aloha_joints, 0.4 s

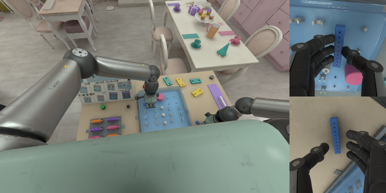R joints 60 91 -114 122 -40 -25 -13, 230 -434 56, 0 1 -100, -54 84 0, 32, tips 0 -26 145, 23 24 146, 0 24 146, -23 24 147. L joints 79 -5 -113 82 -67 -7 -2, 420 -83 88, -1 1 -100, 100 0 -1, 10, tips 0 15 143, 23 -13 145, 0 -12 147, -23 -13 145. Torso joints 854. Base. Camera 118 -12 782, 46 -6 -88, -12 -99 0
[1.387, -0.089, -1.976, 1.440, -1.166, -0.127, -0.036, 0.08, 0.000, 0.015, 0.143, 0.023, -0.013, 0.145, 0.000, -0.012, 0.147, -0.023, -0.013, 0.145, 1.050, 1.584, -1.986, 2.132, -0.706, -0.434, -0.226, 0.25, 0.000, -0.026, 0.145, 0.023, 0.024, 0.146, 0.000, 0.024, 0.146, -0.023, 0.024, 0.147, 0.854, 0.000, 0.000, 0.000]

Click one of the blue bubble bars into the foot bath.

[1.368, -0.097, -1.989, 1.422, -1.152, -0.145, -0.043, 0.00, 0.000, -0.008, 0.132, 0.023, -0.002, 0.141, 0.000, 0.008, 0.137, -0.023, 0.000, 0.140, 1.050, 1.585, -1.986, 2.131, -0.706, -0.433, -0.227, 0.25, 0.000, -0.026, 0.144, 0.023, 0.024, 0.146, 0.000, 0.024, 0.147, -0.023, 0.024, 0.147, 0.854, 0.000, 0.000, 0.000]
